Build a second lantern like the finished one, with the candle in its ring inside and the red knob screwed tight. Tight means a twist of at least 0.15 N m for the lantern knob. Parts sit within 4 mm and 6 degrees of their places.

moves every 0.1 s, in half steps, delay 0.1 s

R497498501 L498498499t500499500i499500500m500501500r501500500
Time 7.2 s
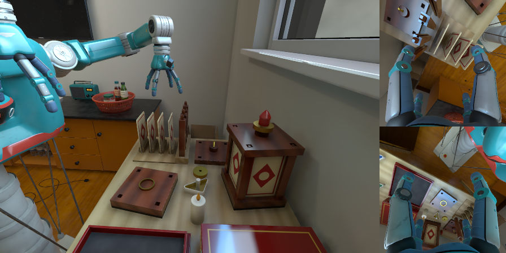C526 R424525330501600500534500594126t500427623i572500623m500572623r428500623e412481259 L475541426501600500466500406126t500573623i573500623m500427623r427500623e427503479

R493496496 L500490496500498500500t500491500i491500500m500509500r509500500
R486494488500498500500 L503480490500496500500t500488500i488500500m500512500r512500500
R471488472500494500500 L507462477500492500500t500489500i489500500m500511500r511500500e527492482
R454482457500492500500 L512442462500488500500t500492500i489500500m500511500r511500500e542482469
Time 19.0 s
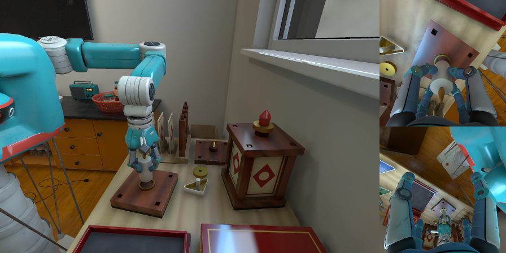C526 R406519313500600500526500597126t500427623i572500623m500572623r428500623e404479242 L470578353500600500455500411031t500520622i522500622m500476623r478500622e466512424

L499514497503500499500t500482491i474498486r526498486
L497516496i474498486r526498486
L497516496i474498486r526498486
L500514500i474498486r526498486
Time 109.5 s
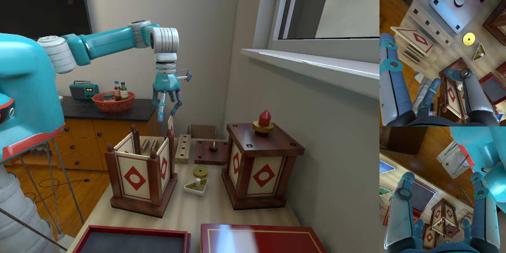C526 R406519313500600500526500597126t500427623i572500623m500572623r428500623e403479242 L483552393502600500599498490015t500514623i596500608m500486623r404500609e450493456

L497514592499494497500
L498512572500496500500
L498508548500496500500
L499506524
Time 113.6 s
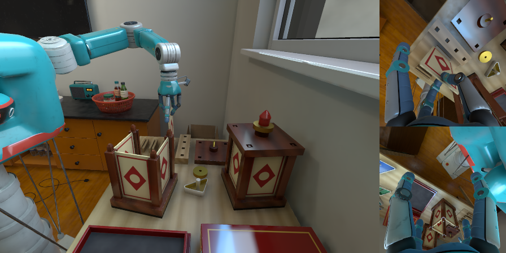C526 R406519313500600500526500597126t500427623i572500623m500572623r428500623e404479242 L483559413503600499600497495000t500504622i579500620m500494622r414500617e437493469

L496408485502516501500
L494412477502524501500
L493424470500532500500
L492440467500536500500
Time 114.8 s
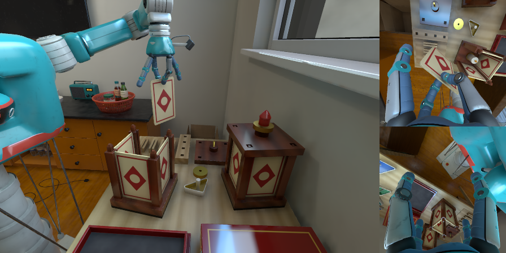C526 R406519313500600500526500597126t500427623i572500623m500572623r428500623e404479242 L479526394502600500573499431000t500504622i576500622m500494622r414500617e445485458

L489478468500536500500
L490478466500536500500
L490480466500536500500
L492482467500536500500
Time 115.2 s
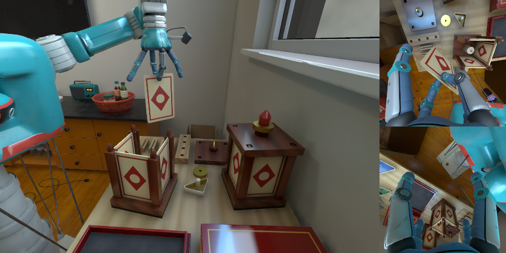C526 R406519313500600500526500597126t500427623i572500623m500572623r428500623e404479242 L477522387502600500551499414000t500504622i576500622m500494622r414500617e449484453

L492482467500536500500
L490482466502536501500
L490482466502536501500
L492482467500536500500
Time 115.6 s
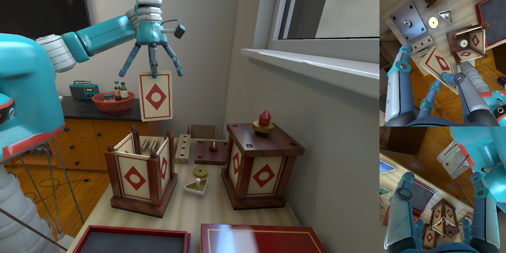C526 R406519313500600500526500597126t500427623i572500623m500572623r428500623e404479242 L475519379502600501525500403000t500504622i576500622m500494622r414500617e453483447

L492482467499536502500
L490484466499536502500
L490486466500536500500m500529476r501500501
L491490469500534500500
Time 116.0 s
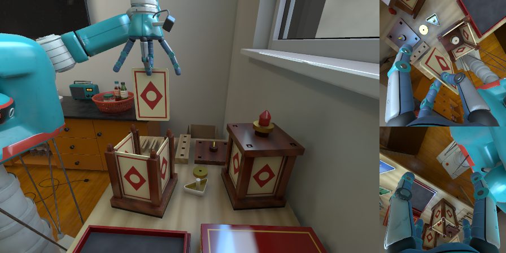C526 R406519313500600500526500597126t500427623i572500623m500572623r428500623e404479242 L473516371501600500497500400000t500504622i576500622m500494622r415500617e456483440

L491498473500530500500e508496475
L495512484500520500500
L496520494500508500500
L498518499
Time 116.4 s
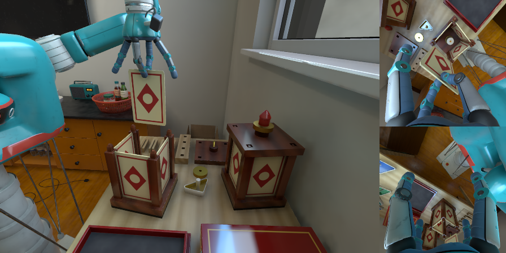C526 R406519313500600500526500597126t500427623i572500623m500572623r428500623e404479242 L472517367501600501478501402000t500504622i576500622m500494622r416500618e458482435

L499508502
L497502501
hold
hold
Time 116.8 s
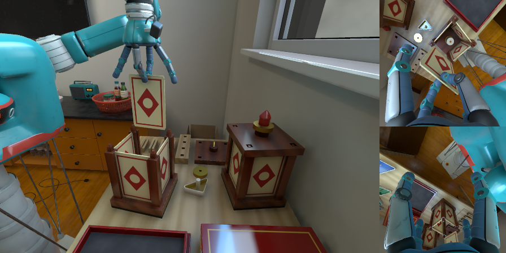C526 R406519313500600500526500597126t500427623i572500623m500572623r428500623e404479242 L472519366501600500478501402000t500504622i576500622m500494622r416500619e458484435

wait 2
L499502502
L499508502501500498500
L499510502
L497510501
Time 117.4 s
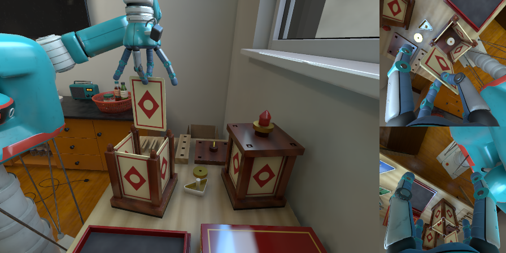C526 R406519313500600500526500597126t500427623i572500623m500572623r428500623e403479242 L472521367502600501478501402000t500504622i576500622m500494622r416500619e458484435

L497508501
L500504500503500499500
hold
hold
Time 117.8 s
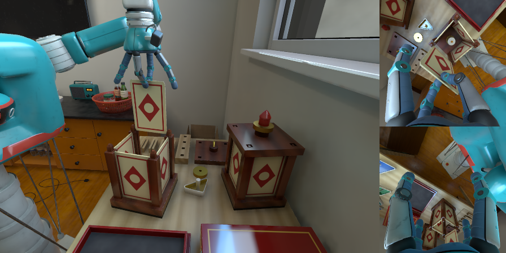C526 R406519313500600500526500597126t500427623i572500623m500572623r428500623e403479242 L472523367502600502478502402000t500504622i576500622m500494622r416500619e459485435

L497496501
hold
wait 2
L496498498
hold
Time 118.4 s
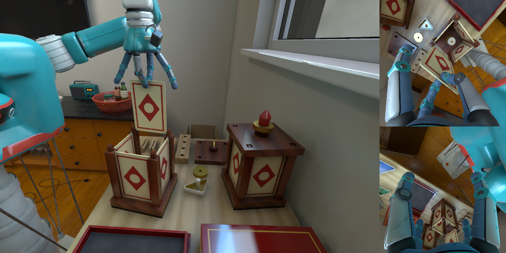C526 R406519313500600500526500597126t500427623i572500623m500572623r428500623e403479242 L472523367502600502478502402000t500504622i576500622m500494622r416500619e459485435

L497496501
hold
hold
hold
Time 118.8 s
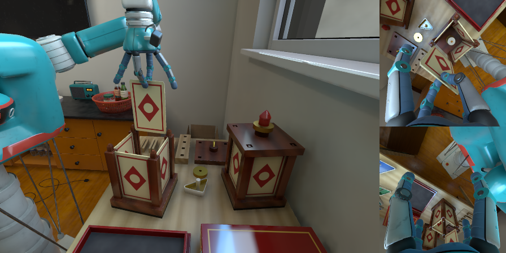C526 R406519313500600500526500597126t500427623i572500623m500572623r428500623e404479242 L472523366502600502478502402000t500504622i576500622m500494622r416500619e459485435

L498500499
L500502500
L499504502
L497504501
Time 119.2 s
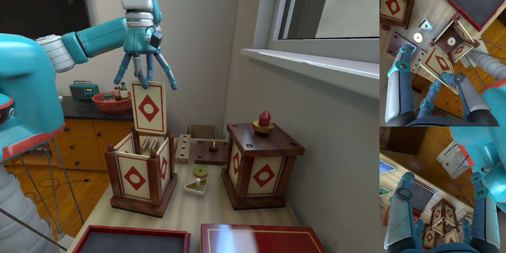C526 R406519313500600500526500597126t500427623i572500623m500572623r428500623e404479242 L472524366502600502478502402000t500504622i576500622m500494622r416500619e459485435

L497504501
L497504501
hold
hold
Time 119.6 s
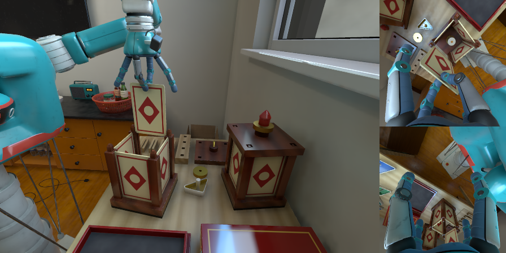C526 R406519313500600500526500597126t500427623i572500623m500572623r428500623e404479242 L472525366502600502478502402000t500504622i576500622m500494622r416500619e459486435

hold
L500504500
L499514502498500499500
L497526501
L497534501
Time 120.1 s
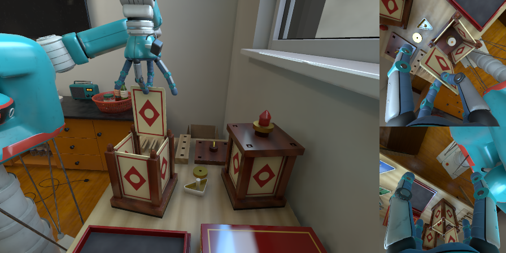C526 R406519313500600500526500597126t500427623i572500623m500572623r428500623e403479242 L472528367502600501478502402000t500504622i576500622m500494622r416500619e459487436

L497546501499500502500
L499556502
L499560502
L497560501
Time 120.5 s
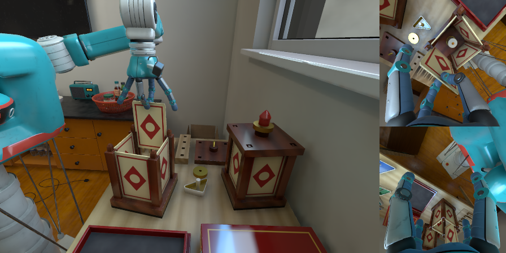C526 R406519313500600500526500597126t500427623i572500623m500572623r428500623e403479242 L472539367501600501478501402000t500504622i576500622m500494622r416500619e460492437

L498560499
L497560501e504522502
L497556501
L497548501
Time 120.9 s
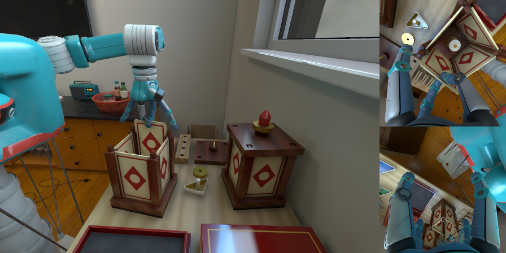C526 R406519313500600500526500597126t500427623i572500623m500572623r428500623e403479242 L472553367501600501478501402000t500504622i576500622m500494622r416500619e461498438

L497536501
L497524501
L500512500
L500506500
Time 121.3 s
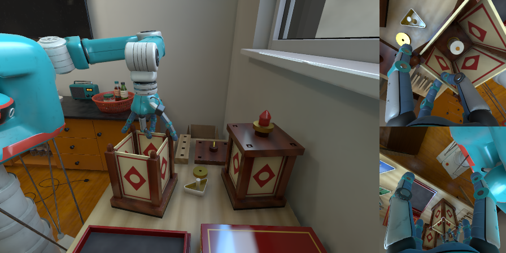C526 R406519313500600500526500597126t500427623i572500623m500572623r428500623e403479242 L472561367501600501478501402000t500504622i577500621m500494622r416500619e462502438

L497504501
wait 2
Lt500486491m500524483
Lt500495497i499500500m500509495
Lt500501500i500500501m500499500r499500500
Lt500502500i500500501m500498500
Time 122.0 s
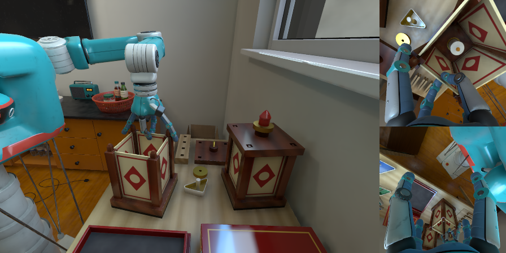C526 R406519313500600500526500597126t500427623i572500623m500572623r428500623e404479242 L472561366502600501478501402000t500504622i578500621m500494622r416500619e462503438

Lt500503500i499500500m500497500
Lt500504500i497500501m500496500
Lt500507500i505500497m500494500r494500496
Li514500491r492500494
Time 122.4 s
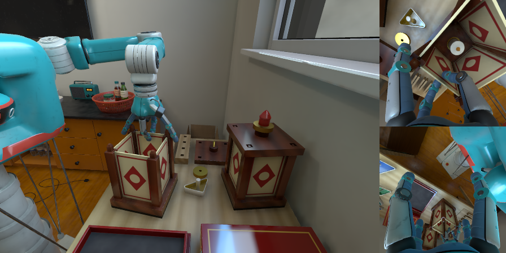C526 R406519313500600500526500597126t500427623i572500623m500572623r428500623e404479242 L472562367501600501478501402004t500508623i578500621m500490623r416500618e462503438

Lt500504500i513500491r492500494
L500496500i510500492r493500494
Li507500494
Li505500496r497500497
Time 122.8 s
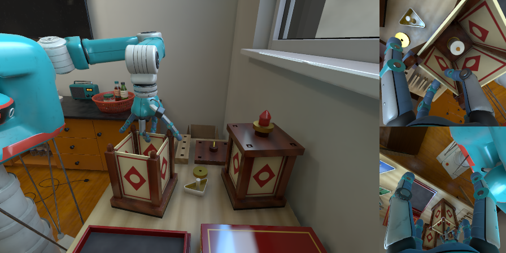C526 R406519313500600500526500597126t500427623i572500623m500572623r428500623e403479242 L472562367501600501478501402015t500514623i591500613m500486623r409500613e462503438

Lr497500497
Lt500501500r497500497
Lr497500497
L497496501
L497488501
L499476502
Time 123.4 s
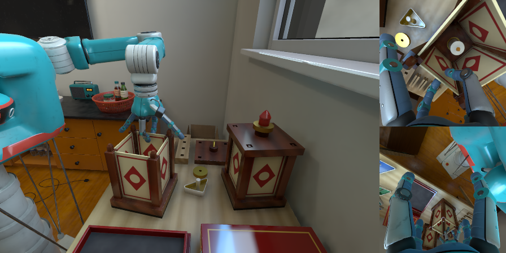C526 R406519313500600500526500597126t500427623i572500623m500572623r428500623e403479242 L472562367501600501478501402016t500515623i596500609m500485623r408500612e462503438

L500462500
L498454499
L498460499
L499472502
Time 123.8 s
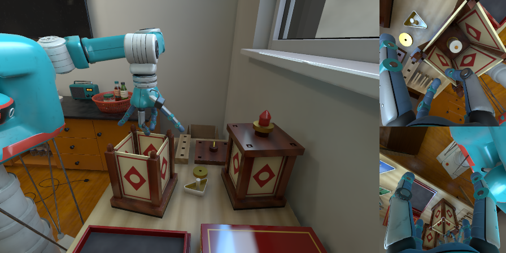C526 R406519313500600500526500597126t500427623i572500623m500572623r428500623e403479242 L472555366502600501478501402016t500515623i596500609m500485623r408500613e462500438

L499482502
L497488501
hold
hold
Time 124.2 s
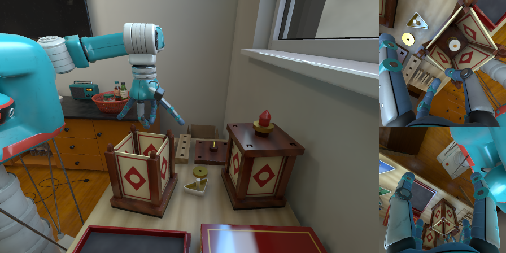C526 R406519313500600500526500597126t500427623i572500623m500572623r428500623e404479242 L472551367501600501478501402016t500515623i596500609m500485623r408500613e461498438

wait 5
Lt500503502i499500501m500497502r498500498
Lt500517505i494500505m500483505r503500502
Lt500537505i486500510m500463505r510500506
L500498500t500547501i480500513m500451500r515500509
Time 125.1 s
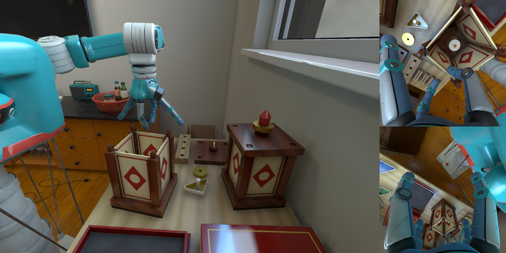C526 R406519313500600500526500597126t500427623i572500623m500572623r428500623e404479242 L472551367501600501478501402035t500525626i593500611m500476626r412500615e461498438

Lt500538496i482500510m500457495r513500506
Lt500524494r507500502
L497498501t500512496
hold
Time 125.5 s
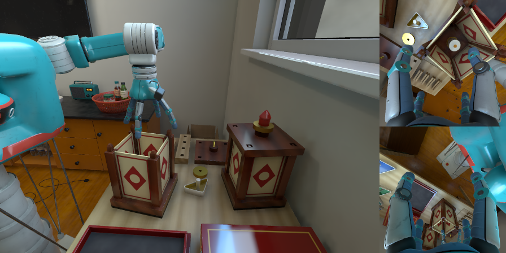C526 R406519313500600500526500597126t500427623i572500623m500572623r428500623e404479242 L472551366501600501478501402126t500570624i574500622m500430624r429500625e461498438

hold
L507488508t500497500i497500500m500502500r500500499
L521482517500498500500t500488500i489500500m500510500r509500500
L546482534500496500500t500488500i488500500m500512500r512500500
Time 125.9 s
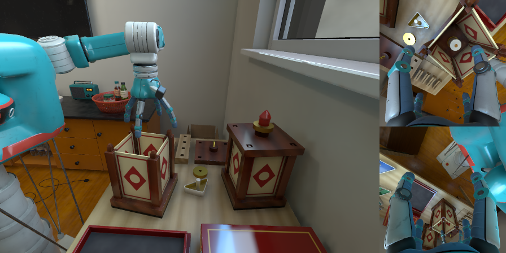C526 R406519313500600500526500597126t500427623i572500623m500572623r428500623e404479242 L473550368501600501478501402126t500572623i571500623m500429623r429500623e461498438

L566488551500494500500t500489500i488500500m500511500r512500500
L579496561498494499500t500493500i488500500m500511500r511500500
L582502563498494499500t500494500i488500500m500511500r511500500
L584506564500494500500t500495500i488500500m500511500r512500500
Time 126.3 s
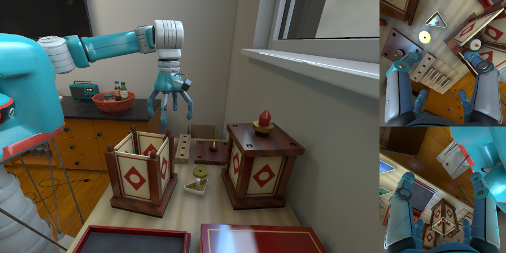C526 R406519313500600500526500597126t500427623i572500623m500572623r428500623e403479242 L489548379501600500483501402100t500558624i555500623m500444623r444500623e459498444

L582510563500492500500t500494500i488500500m500511500r511500500e496502509
L583516561500492500500t500493500i488500500m500511500r512500500
L582522561499494497500t500492500i488500500m500512500r512500500
L576536558499494497500t500491500i488500500m500512500r512500500
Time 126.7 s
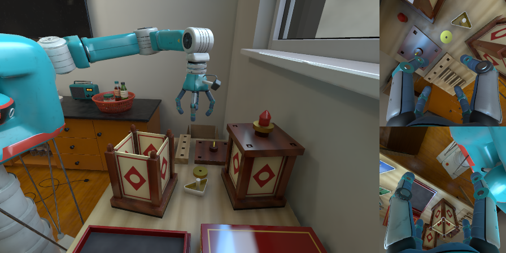C526 R406519313500600500526500597126t500427623i572500623m500572623r428500623e404479242 L508552393500600500488500401080t500550624i541500623m500457623r457500623e458499446

L571548555500494500500t500491500i495500500m500512500r511500500
L562564546500494500500t500490500i495500500m500506500r505500500
L548576537t500488500i496500500m500505500r504500500
L533586528501498498500t500497499i495500499m500505499r505500499
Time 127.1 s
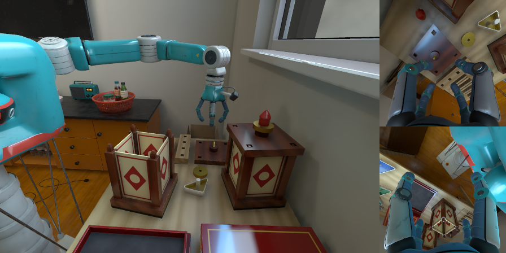C526 R406519313500600500526500597126t500427623i572500623m500572623r428500623e403479242 L522564404500600500492500400057t500538624i533500623m500468623r468500623e460506442

L521588517501498498500t500491497i483500495m500516495r516500495
L510570507t500497499i498500499m500503499r502500499
L501544503t500491498i491500497m500509497r509500497
L497522501t500499501i507500502m500492502r493500502
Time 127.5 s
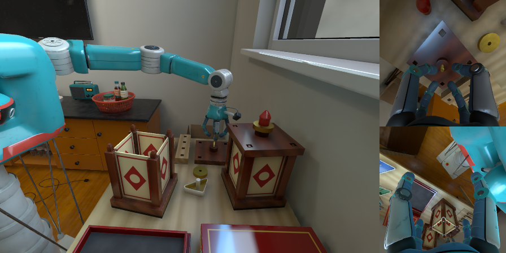C526 R406519313500600500526500597126t500427623i572500623m500572623r428500623e403479242 L527582407500600500493500400040t500530622i524500621m500477621r477500621e462515438

L497510501
hold
Lt500501501
hold
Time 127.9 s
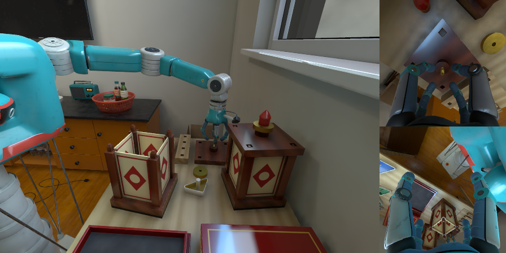C526 R406519313500600500526500597126t500427623i572500623m500572623r428500623e403479242 L527584407500600500493500400045t500530623i529500623m500471623r471500623e462517438

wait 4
L500496500
hold
L498496499
hold
hold
L498508504
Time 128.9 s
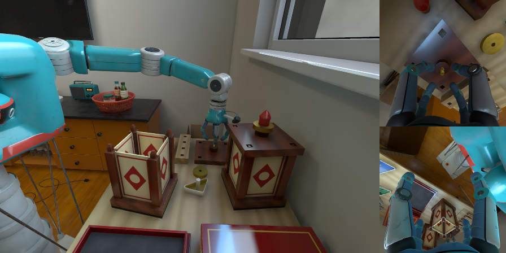C526 R406519313500600500526500597126t500427623i572500623m500572623r428500623e403479242 L527584407501600500493500400046t500530623i529500623m500470623r471500623e462517438

L497520505
L495534506
L496544504
L496538503
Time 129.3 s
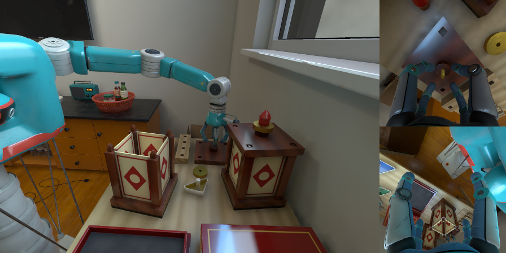C526 R406519313500600500526500597126t500427623i572500623m500572623r428500623e403479242 L526589408500600500493500400046t500530623i529500623m500470623r471500623e462519438

L497526501
L499514497
L502506496
L501502498
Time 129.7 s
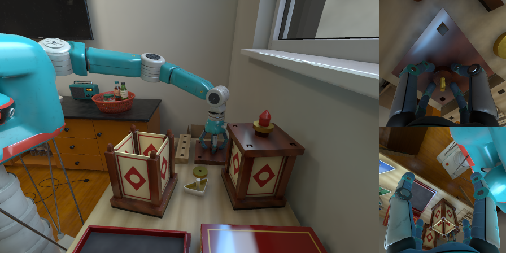C526 R406519313500600500526500597126t500427623i572500623m500572623r428500623e403479242 L526596408500600500493500400046t500530623i529500623m500470623r471500623e462523436

hold
Lt500496500i497500500m500504500r503500500
Lt500495500i496500500r504500500
Lt500495500i496500500m500504500
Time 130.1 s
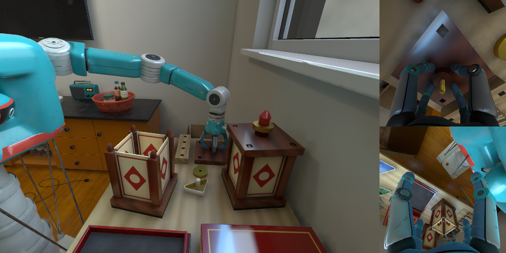C526 R406519313500600500526500597126t500427623i572500623m500572623r428500623e403479242 L527596407501600500493500400043t500528623i528500623m500472623r472500623e462524436

Lt500495500i496500500m500504500r504500500
Lt500495500i496500500m500504500r504500500
Lt500495500i496500500m500504500r504500500
Lt500495500i496500500m500500501r504500500
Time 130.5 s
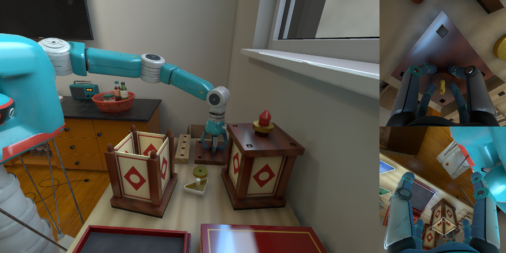C526 R406519313500600500526500597126t500427623i572500623m500572623r428500623e403479242 L527596407501600500493500400034t500523624i524500623m500475623r476500623e462524436

Lt500495498i494500498m500506498r505500498
Lt500487493i482500491m500519491r518500491
Lt500479488i471500483m500531482r529500483
Lt500477487i469500481m500532480r531500481
hold
Lr529500482
